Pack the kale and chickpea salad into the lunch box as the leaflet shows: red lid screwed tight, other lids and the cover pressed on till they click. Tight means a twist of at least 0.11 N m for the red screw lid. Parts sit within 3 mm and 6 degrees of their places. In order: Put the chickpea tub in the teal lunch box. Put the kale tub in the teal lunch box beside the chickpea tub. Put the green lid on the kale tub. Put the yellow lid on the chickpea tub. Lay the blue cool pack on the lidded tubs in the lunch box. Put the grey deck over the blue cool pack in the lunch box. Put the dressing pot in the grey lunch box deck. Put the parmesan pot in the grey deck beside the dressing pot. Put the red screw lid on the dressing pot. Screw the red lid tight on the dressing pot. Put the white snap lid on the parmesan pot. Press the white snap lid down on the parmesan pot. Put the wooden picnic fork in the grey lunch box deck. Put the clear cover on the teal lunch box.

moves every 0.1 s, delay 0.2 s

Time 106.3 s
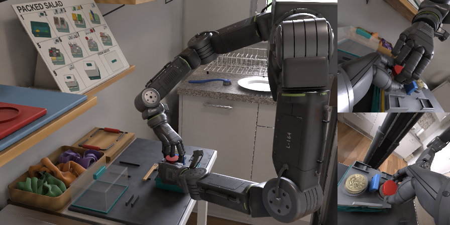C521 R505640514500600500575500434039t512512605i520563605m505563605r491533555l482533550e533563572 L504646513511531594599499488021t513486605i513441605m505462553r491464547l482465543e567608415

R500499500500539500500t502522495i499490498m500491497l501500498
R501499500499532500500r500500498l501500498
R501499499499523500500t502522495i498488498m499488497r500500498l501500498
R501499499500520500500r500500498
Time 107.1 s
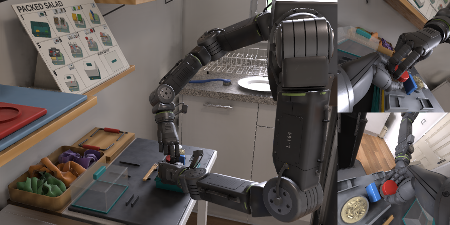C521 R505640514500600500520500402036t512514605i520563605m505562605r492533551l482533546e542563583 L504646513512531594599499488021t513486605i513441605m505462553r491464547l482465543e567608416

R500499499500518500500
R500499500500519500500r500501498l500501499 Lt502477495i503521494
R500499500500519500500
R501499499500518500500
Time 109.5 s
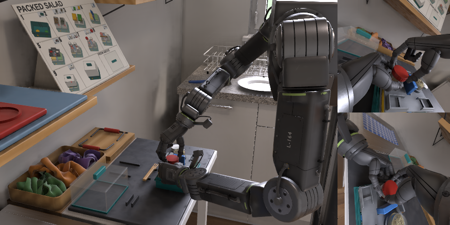C521 R504641514500600500406500465036t511514605i520562606m505562605r492534548l482534544e564580587 L504646513512531594599499488021t514485605i513440605m505462553r491464547l482465543e567608415

R501499500500529501500
R501499500501515501500
Rt506522495r500501499l500501499
hold
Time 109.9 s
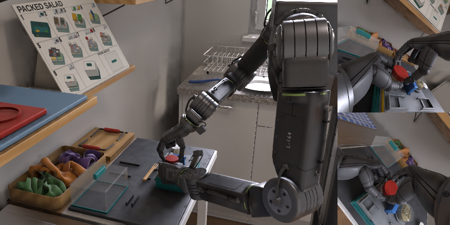C521 R504641515500600499400500507035t509514604i520562606m505562605r492534548l482534544e567589579 L504646513512531594599499488021t513485605i513440606m505462553r491464547l482465543e567608415

hold
R501499499500500500500t503512499i499494499m500495499
R502499499500499500500t499500500i500499500m500499500r500499501l500499501
R502499499500498500500t500499500i500501500m500501500
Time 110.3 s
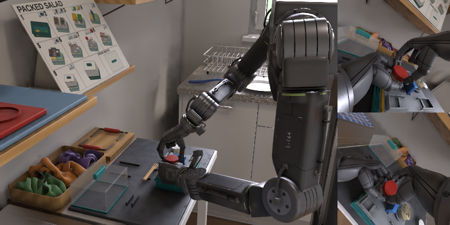C521 R504641515499600500400500509036t510514604i520562606m505562605r492535547l482535543e567590578 L504646513512531594599499488021t513485605i513440606m505462553r491464547l482465543e567608415

R502499500500495500500t500499500i500502500m500502500
R501498500500480500500t501499500i500503500m500502500
R501498499500463500500t501498500i500503500m500502500
R501498499500451500500t502495500i500508500m500506500r500500502l500500501e489465530
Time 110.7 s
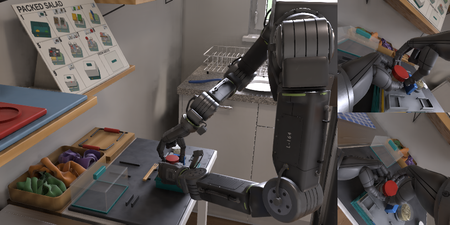C521 R505640515500600500400500504040t509512605i520564606m505565606r492534548l482534544e567589579 L504646513512531594599499488021t513485605i513440606m505462553r491464547l482465543e567608415

R501499500500447500500t502496500i500508500r500501504l500500503
R501500500500445499500t502498500i500508500r500500504
R500500500499448499500i500505499l501498503
R500500500499465500500t501500500i500500499m501503500r500500502l501499503
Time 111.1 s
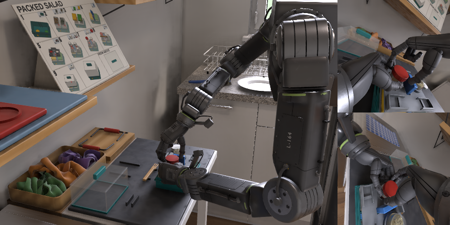C521 R505640514500600501414500448050t511508605i520571606m504569605r492534551l481534546e564579587 L504646513511531594599499488021t513485605i513440606m505462553r491464547l482465543e567608415

R499499501499483500500i500497500m502504500
Rm501504500r500500502
Rm501504500l500500501
Rr500500502l500500501
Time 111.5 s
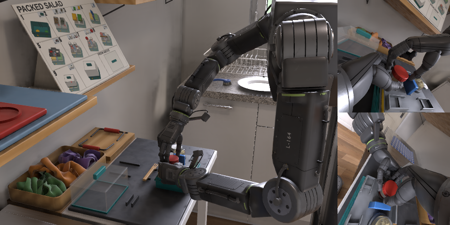C521 R505640515499600500441500419050t512508605i520572605m506569605r492534553l482533549e556568591 L504646513511531594599499488021t513485605i513440606m505462553r491464547l482465543e567608415

Rm500503500
Rm500503500
R501500499t500499500
R501500498
hold
Rm499503501
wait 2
R500500499500501500500t500504500i500495500m500496500
R499500498500502500500m500495500
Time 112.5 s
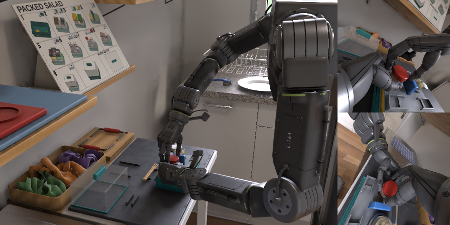C521 R505640514500600500441500419050t512508605i520571605m505571605r492534555l482533550e555568591 L504646513511531594599499488021t513485605i513440606m505462553r491464547l482465543e567608415

R500501498500503500500t500504500i500495500m500495500
R500501499500503500500t500500499i500495500m500495500
R501500500500505500500t500499500i500495500m500495500
R501500500500508500500i500495500m500495500
